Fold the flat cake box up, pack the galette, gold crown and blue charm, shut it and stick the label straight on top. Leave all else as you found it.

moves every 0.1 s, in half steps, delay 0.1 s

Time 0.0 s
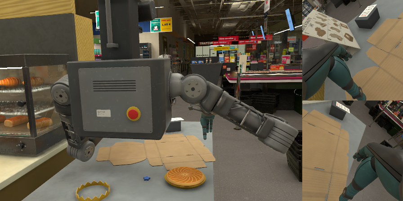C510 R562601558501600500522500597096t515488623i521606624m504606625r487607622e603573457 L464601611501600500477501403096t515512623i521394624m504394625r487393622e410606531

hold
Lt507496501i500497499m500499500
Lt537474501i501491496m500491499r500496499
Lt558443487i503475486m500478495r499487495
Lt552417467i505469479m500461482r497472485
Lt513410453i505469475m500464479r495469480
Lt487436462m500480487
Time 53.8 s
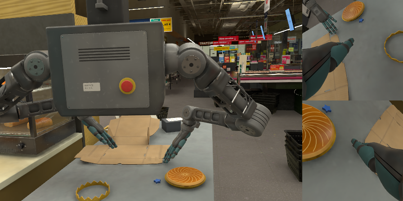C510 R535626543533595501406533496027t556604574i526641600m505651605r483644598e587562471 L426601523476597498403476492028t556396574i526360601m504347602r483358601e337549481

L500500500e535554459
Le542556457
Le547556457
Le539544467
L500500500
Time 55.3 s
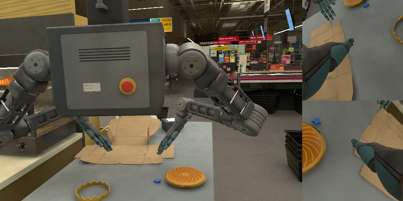C510 R524616544533594499406533504027t556604574i526641600m505651605r483644598e585563474 L417610538471596496405471488028t556396574i526359601m504347602r483358601e349567472

R390504511500518500500e425546534 L463544560501496506500i500501500
R397510511500518500500 L469550549501496506500i501497496
R425532507500512500500 L483554527
R458556503500506500500 L496556509
R486558499 L503548500
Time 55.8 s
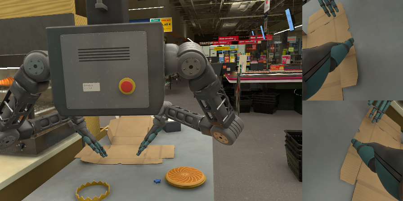C510 R499623547533594494407533517027t556604574i526641600m505651605r483644598e566574483 L409624550468595495407468485028t556396574i527359601m504347602r483358601e353569478

R497544498 L501534498i500501500
R500524500 L500516500i500497496
R501514498500500500500m499502497
Rm497502497 L499508494
Rm496502496 Lm498501502
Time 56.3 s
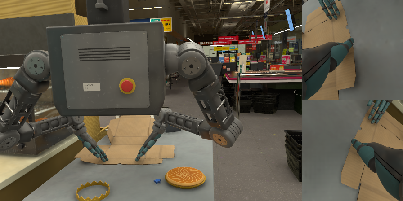C510 R499627547529595495406530518027t556604574i526641600m507651605r483644598e565575481 L410628551470595496406470485028t556396574i526360601m506346601r483357601e353569477

R505510494m496503495 L505506496i500501500m498501502
R530510490m496503495 L530506490i500497496
R559508484m496503494 L558508483
R577506480m498502495 L578508478m499500499
R579506477m500501496 L581508475m502500500e548530513
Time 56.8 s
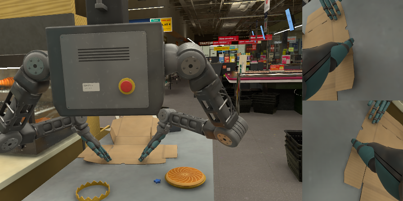C510 R506628545529595495406530518029t556604574i526641600m501654602r483644598e570573478 L417628549471596496406471484028t556396574i526360601m501347602r483357601e356571477

R575506479m502499499 L576508474
R574504480m502500497 L577508477i500501500
R576502482m503500499 L577508480i501497497
R576502482m503500500 L577508480i500501500m505501501
R576502482m504500501 L575508479i501496495m505501501
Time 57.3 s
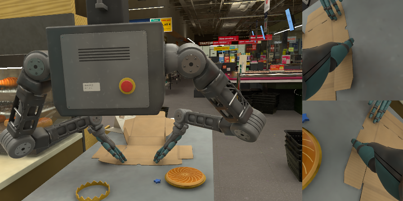C510 R525628541531595495407531518029t556604574i526641600m502654597r483644598e582566469 L436628545471596496406471484028t556396574i526360601m500346601r483357601e366578479

R575502483 L575508479m506501501
R576502482m503499502 L577508480m507501501
R576504482m503499502 L576508482
R575504483m502499503 L576508482m506501501
R575504483498500496500 L574508480i500497496
